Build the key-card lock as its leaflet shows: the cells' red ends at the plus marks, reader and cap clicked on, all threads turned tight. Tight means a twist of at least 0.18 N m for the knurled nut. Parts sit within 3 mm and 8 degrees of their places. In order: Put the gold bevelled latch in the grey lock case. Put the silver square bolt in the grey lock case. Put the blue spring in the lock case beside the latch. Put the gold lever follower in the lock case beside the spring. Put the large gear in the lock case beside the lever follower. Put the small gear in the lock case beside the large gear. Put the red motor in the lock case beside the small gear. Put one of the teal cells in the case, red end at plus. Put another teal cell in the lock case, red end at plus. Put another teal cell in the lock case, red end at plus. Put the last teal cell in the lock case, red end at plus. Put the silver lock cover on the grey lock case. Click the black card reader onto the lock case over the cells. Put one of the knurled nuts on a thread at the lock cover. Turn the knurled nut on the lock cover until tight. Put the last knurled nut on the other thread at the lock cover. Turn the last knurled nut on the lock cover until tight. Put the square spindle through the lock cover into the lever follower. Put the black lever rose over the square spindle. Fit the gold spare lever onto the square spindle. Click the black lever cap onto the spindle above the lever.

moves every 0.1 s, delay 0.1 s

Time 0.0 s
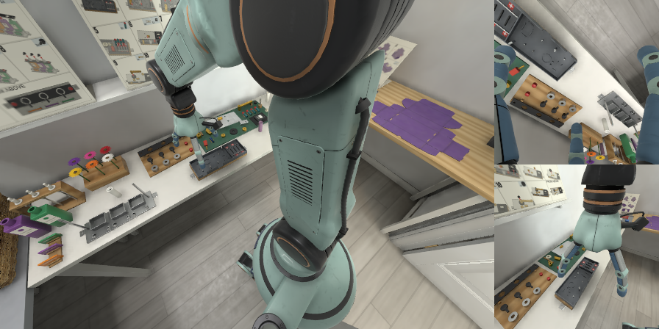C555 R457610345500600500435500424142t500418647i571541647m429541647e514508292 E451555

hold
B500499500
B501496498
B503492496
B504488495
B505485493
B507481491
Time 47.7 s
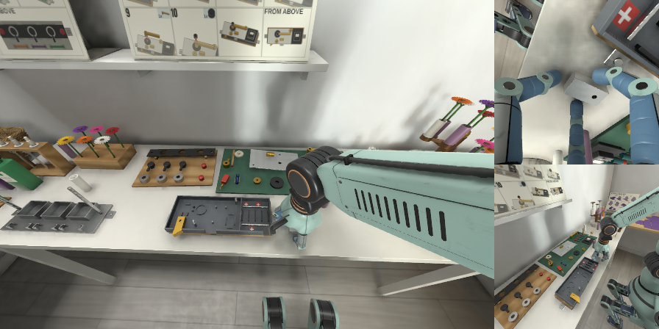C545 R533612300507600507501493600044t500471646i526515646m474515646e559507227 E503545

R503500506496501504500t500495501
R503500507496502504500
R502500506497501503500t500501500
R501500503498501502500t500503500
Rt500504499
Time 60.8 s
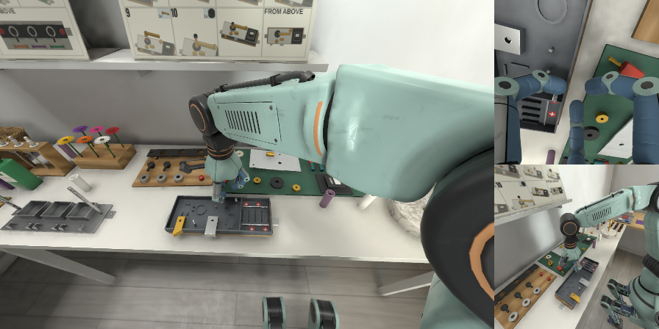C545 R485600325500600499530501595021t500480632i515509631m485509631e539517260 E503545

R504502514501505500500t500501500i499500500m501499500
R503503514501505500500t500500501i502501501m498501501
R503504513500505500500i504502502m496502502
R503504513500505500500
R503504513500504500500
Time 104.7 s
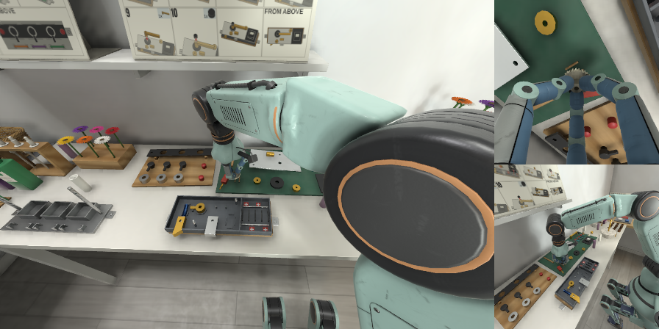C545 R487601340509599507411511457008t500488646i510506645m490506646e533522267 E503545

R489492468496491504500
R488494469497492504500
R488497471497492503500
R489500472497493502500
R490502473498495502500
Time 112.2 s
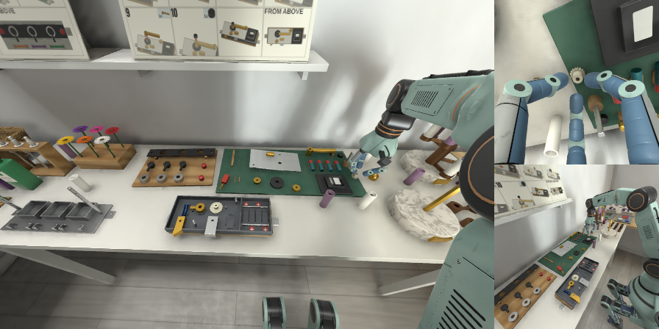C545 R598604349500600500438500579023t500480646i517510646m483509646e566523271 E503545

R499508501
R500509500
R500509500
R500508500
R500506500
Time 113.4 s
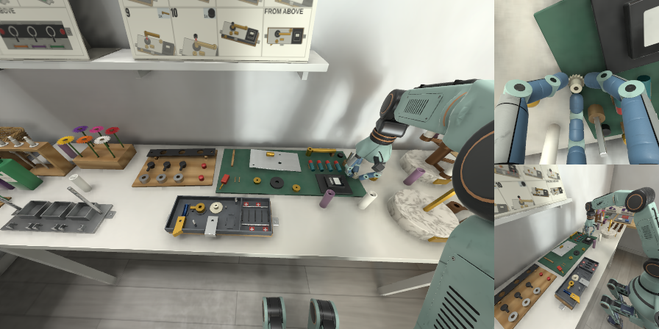C545 R598610349500600500438500579019t500483647i515509647m485509646e566524272 E503545

Rt500505500i496497500m504498500
Rt500505500i496497500m504498500
Rt500505500i496497500m504498500
Rt500503499i496498498m504498498
Rt500507496i490494494m510494494
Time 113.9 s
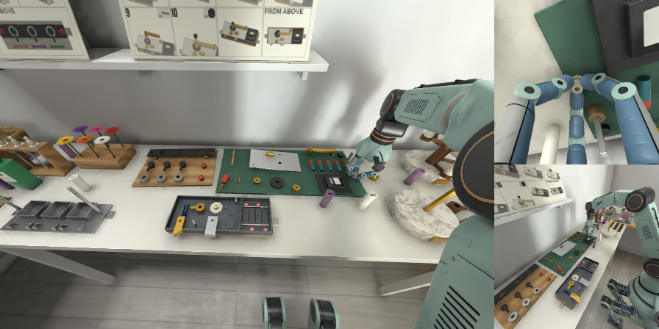C545 R598610349500600500438500579010t500488647i512507648m488507647e566524272 E503545

Rt500512492i484491489m516491489
Ri484491489m516491489
Ri484492490m515491490
hold
Ri485493491
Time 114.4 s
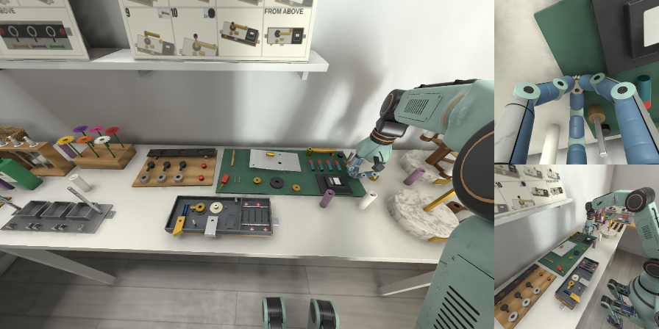C545 R598610349500600500438500579008t500489645i510505646m489507646e566524272 E503545

hold
hold
R500498500
R500495500
R500492500
R499491500500499500500t500510495i484494491m516490490
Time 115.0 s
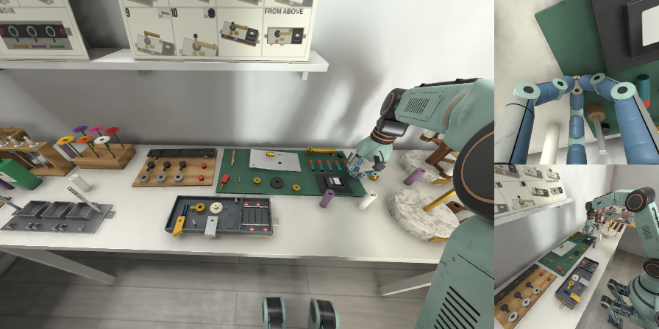C545 R598608349500600500438500579008t500489645i510505646m489507646e566524271 E503545

R494490498
R486490495500498500500
R478490492500496500500
R473489490500494500500
R467489488500492500500
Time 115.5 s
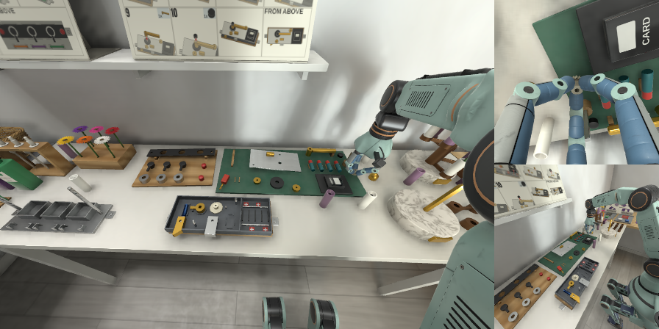C545 R591603347500600500434500575008t500489646i510506646m489506646e562520266 E503545

R462489486499490500500
R457490485499489500500
R454491484500488501500
R451491483500487501500
R449491482499486501500
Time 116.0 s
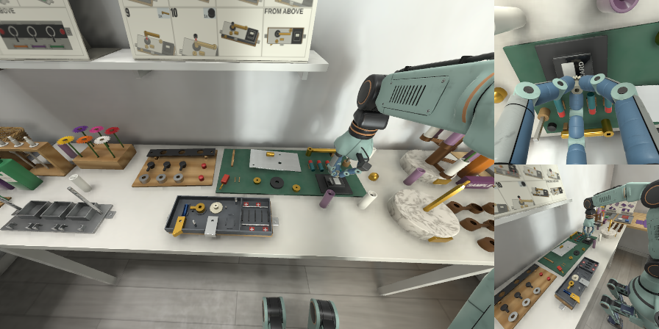C545 R568597339500600500421500561008t500489646i510506646m489506646e555513254 E503545

R447492482499485501500
R445492482499485501500
R445493482500485501500
R444494482500484501500
R445495482499484501500
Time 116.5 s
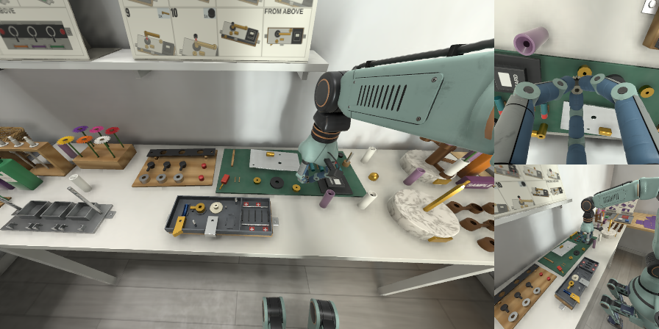C545 R539593329501600500407500536008t500489646i510506646m489506646e553510245 E503545

R445496482499484501500
R446498483499485501500
R448499484500486501500
R451501486500487501500
R454502487499487501500
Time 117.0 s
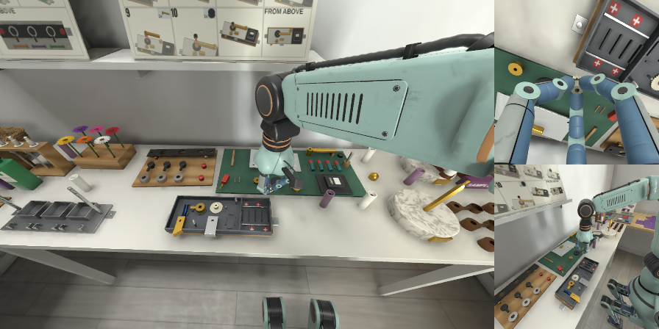C545 R511592319501600500400501509008t500489646i510506646m489506646e551511246 E503545

R458505488499488501500
R463507490499490501500
R468508492500492501500
R473510495500493501500
R480511497500495501500
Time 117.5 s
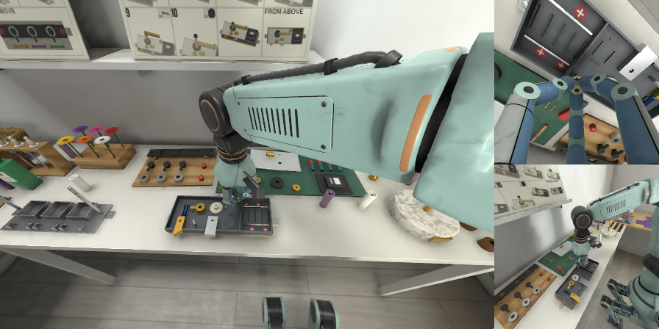C545 R490595313501600500401501490008t500489646i510506646m489506646e545513251 E503545

R487511499500497501500
R494507499
R498503500
R499500500
hold
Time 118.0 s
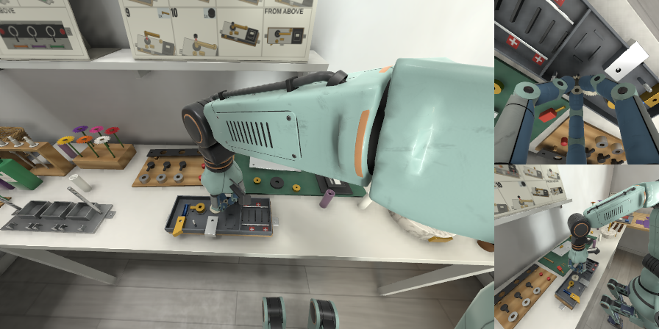C545 R485599313500600500401500486008t500489646i510506646m489506646e543513253 E503545

Rt499510495i484494491m517491489
hold
hold
R500501500
R500503501500500501500
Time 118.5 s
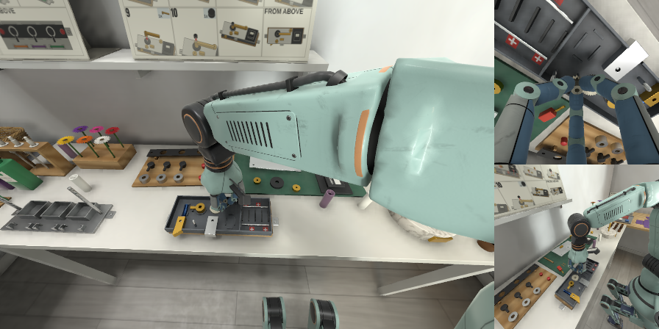C545 R485599313500600500401500486008t500489646i510506646m489506646e543513253 E503545

R499504501500500502500
R499504500
R500504500500500501500
R500505501
R500505500
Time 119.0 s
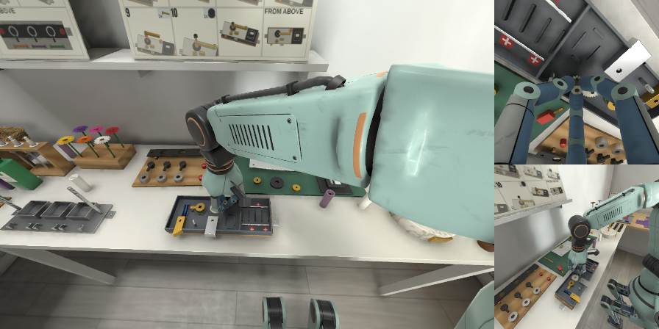C545 R485601313498600500401498486008t500489646i510506646m489506646e543514253 E503545

R500505500
R500505500
R500505500
R500505500
R500505500
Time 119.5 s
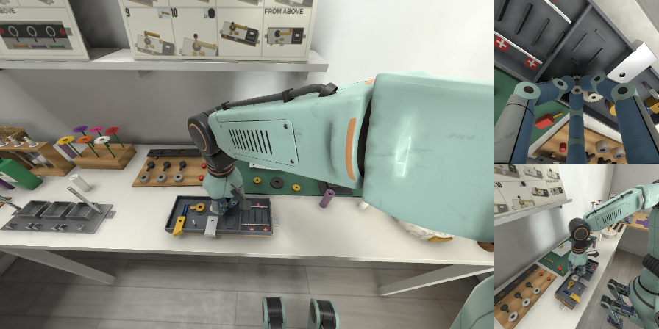C545 R485604313498600500401498486008t500489646i510506646m489506646e543514253 E503545

R500504500
R500503500
R500502500
hold
Rt499510495i485493491m518492489
hold
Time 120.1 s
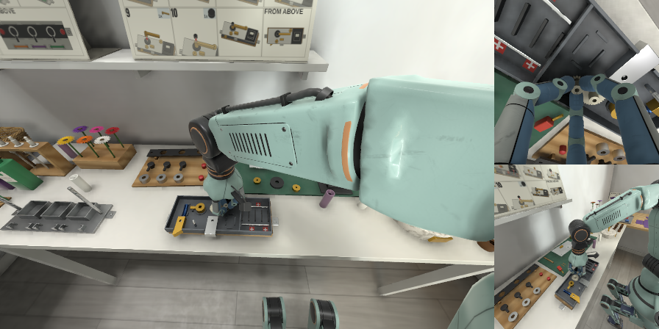C545 R485605313497600500401497486008t500489646i510506646m489506646e543514254 E503545

hold
Rt499505498i492496496m509496495
Rt500499500i499500500m500499500
Rt500498500i502501500m498501500
Rt500496500i503502500m497502500
hold
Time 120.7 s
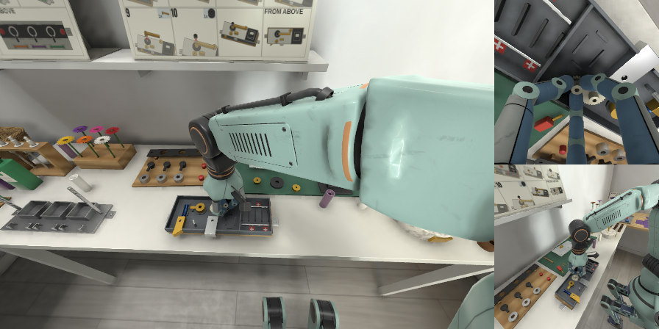C545 R485605313497600500401497486011t500487646i512507646m487507646e543514254 E503545

hold
Rm497501501
hold
R499498500m496502501
R500494501
R500490501
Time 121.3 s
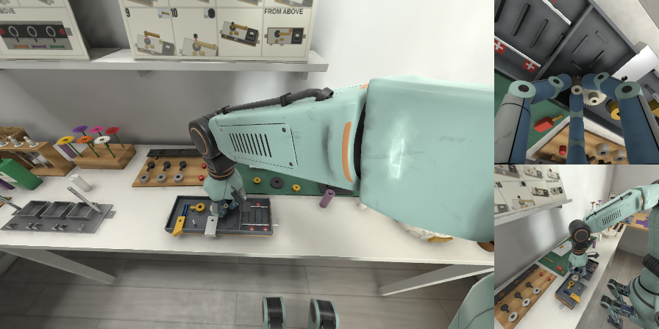C545 R485604313498600500401498486016t500484646i513508646m485508646e543514253 E503545

R500489500m501500500
R500491500i501501500
R500496500t500499500
Ri502501500
Rt500499500
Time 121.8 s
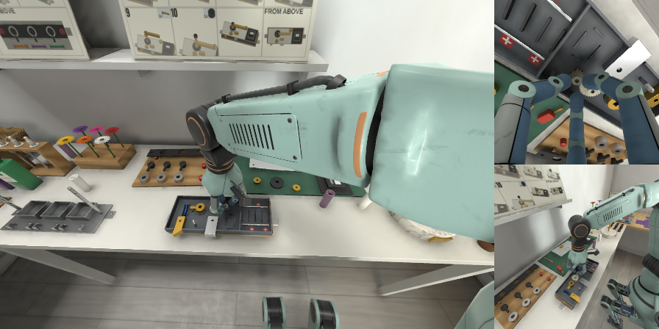C545 R485600313498600500401498486018t500483646i514509646m485509646e544513253 E503545

hold
Rt500509498i504502500m496502500
Rt500513494i504502500
Rt500513493i505502500m496502500
Rt500512493i505503500m495503500
Rt500510495m495503501
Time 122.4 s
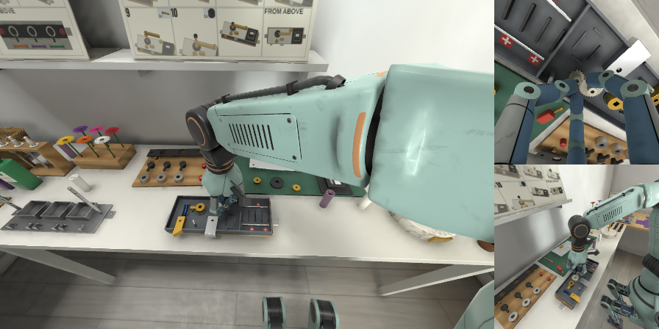C545 R485600313498600500401498486015t500496640i519511646m481511646e543513253 E503545

Rt500509496
Rt500508495
Rt500508495
Rt500508494
Rt500506494
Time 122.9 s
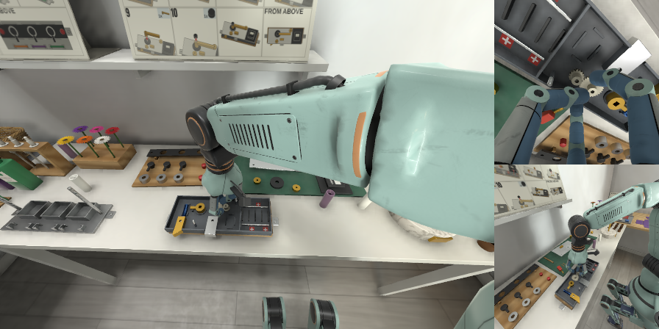C545 R485600313498600500401498486026t500511633i522513646m477513647e543513253 E503545

Rt500501498
hold
Rt500498500
R500499504500497500500
R499497512500493500500t500500499
R498496521500487500500t500501498
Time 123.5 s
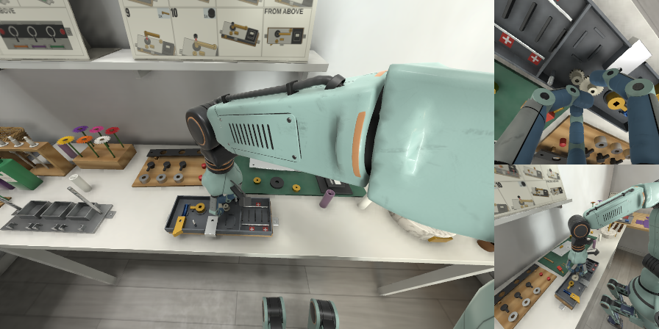C545 R485600314498600500402498483027t500513629i522513646m477513647e543514254 E503545

R498496527500479499500
R498497531500472499500t500501498
R497499533500468500500t500501498
R497503534501466500500t500501498
R498506534501465499500t500501498
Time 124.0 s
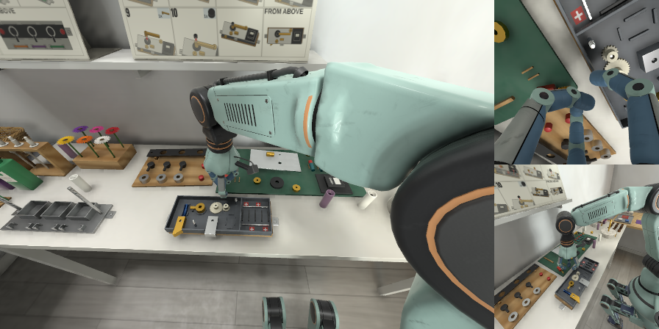C545 R483598330498600498420498440029t500515625i522513646m477513647e535520265 E503545

R498508532501466499500t500501498
R498510530501469500500t500502497
R498509525501476500500
R498508520501483500500
R499506513501490500500t500501498
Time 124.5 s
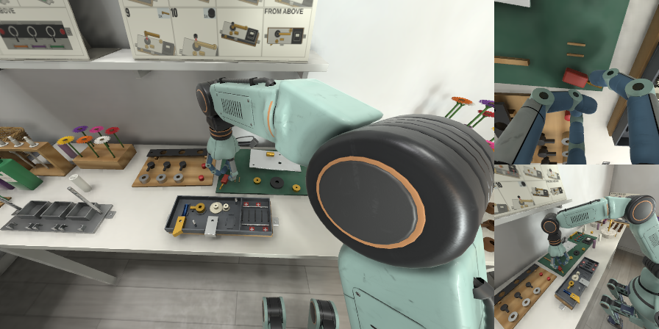C545 R482603346500600499463499407030t500517622i522513646m477513647e529529276 E503545

R500503506t500499499
hold
hold
Rt500500499
R500501500t500501497
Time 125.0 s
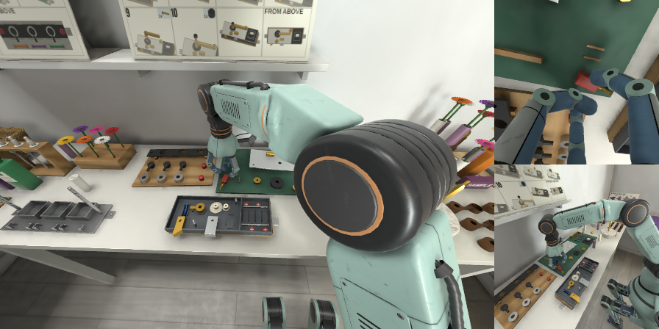C545 R482604348500600499469499405030t500516620i522513646m477513647e529530277 E503545

R499503499501500501500
R498507499t500501499
R499509499
R500510500
R500509500t500500501
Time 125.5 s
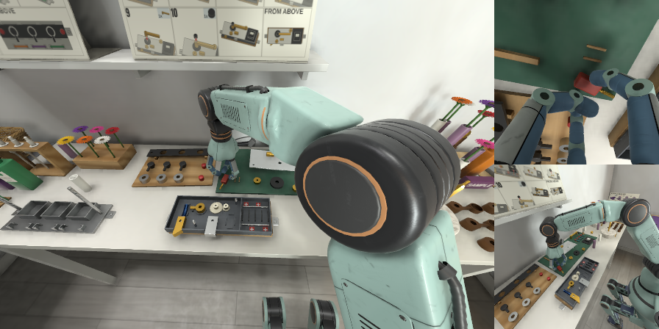C545 R482608348499600500469500405030t500517618i522513646m477513647e529530276 E503545

R500507500
R500505500t500500502
R500503500
Rt500500502
Rt500500502
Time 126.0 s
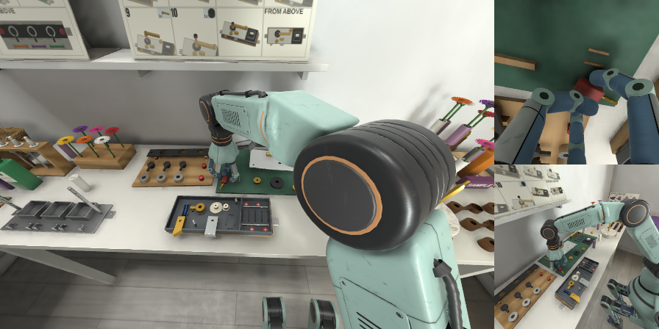C545 R482610348499600500469500405030t500517622i522513646m477513647e529531277 E503545

Rt500499502
Rt500499502
Rt500499503i495497501m505497501
Rt500500501
Rt500501498i495497501m506497501
Ri494496500m507496499
Ri493496500m507496499
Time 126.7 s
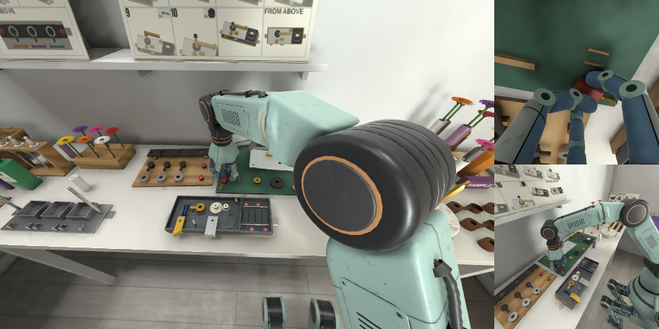C545 R482610348499600500469500405022t500517622i517510648m483510648e529531277 E503545

Ri493496499m507496498
Ri491496498m510495497
R500501500t500499501i489496496m512496495
Ri487496494m514498494
Rt500499502i486498494m515500494
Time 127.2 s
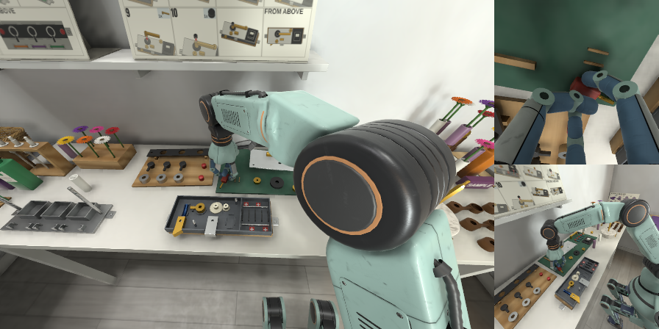C545 R482610348499600500469500405017t500517622i516506648m485506648e529531277 E503545

Rt500500502i485500494m516502494
Rt500500503i484502494
hold
R500499500
R500497500
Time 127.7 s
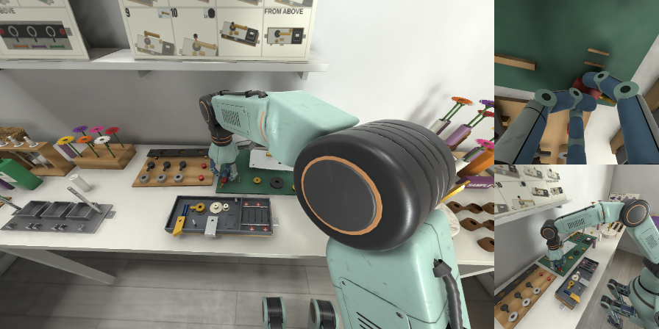C545 R482610348499600500469500405018t500517626i515509648m485508648e529531277 E503545

R500494500
R500492500
R500491498500501500500
R500490495500504500500
R501490492500510500500
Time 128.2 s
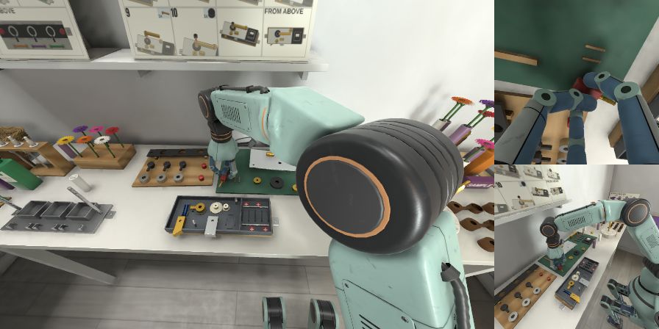C545 R482606347499600500466500406019t500517626i515509648m485509648e529529275 E503545

R501490488500516500500
R500490485500521500500
R500491483500527500500
R501491481499532500500
R501492478499536500500
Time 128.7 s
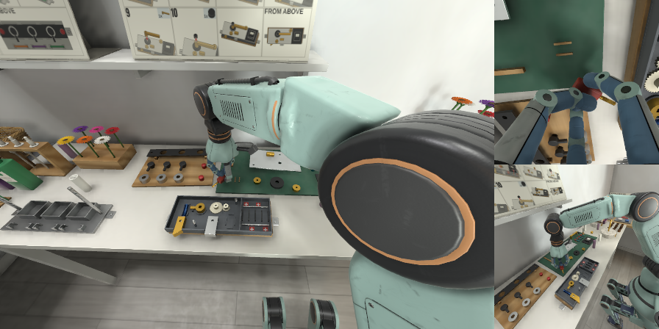C545 R482601339499600501429500429019t500517626i515509648m485509648e533524269 E503545

R501492477499539500500
R501493476499542500500
R502494475499544500500
R502494475499546499500
R502495475499547499500
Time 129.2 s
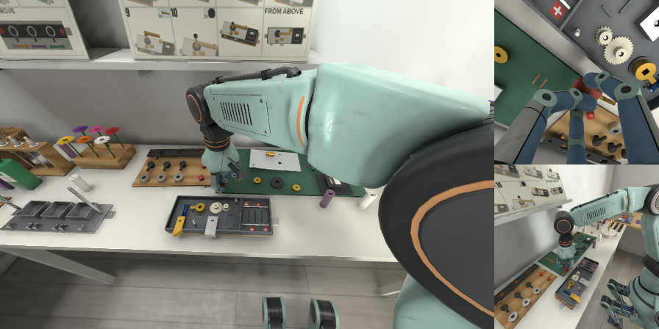C545 R483597326500600500400500502019t500517626i515509648m485509648e538518260 E503545

R502496475499547499500
R503497474499547498500
R503498475498545497500
R503500476498543497500
R504500477499541497500
